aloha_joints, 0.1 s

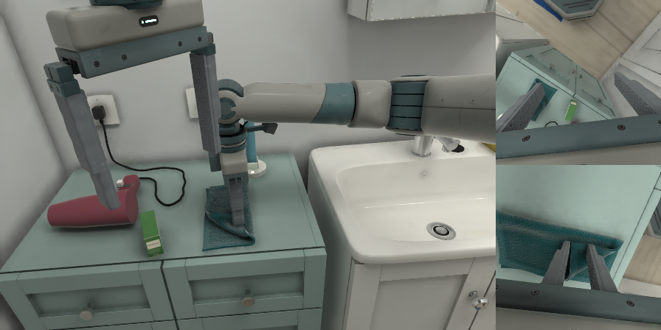R joints 65 40 -67 87 72 -95 -9, 658 -282 26, -2 2 -100, -78 62 3, 31. L joints 106 10 -85 98 107 -96 89, 520 -53 312, 0 0 -100, 0 100 0, 128. Torso joints 711. Camera 227 117 500, 60 -62 -51, -74 -67 -6
[1.855, 0.175, -1.475, 1.707, 1.867, -1.673, 1.561, 1.00, 1.129, 0.696, -1.168, 1.524, 1.255, -1.658, -0.153, 0.24, 0.711]

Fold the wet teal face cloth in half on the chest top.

[1.855, 0.175, -1.476, 1.706, 1.867, -1.673, 1.560, 1.00, 1.121, 0.694, -1.171, 1.519, 1.248, -1.649, -0.155, 0.24, 0.711]
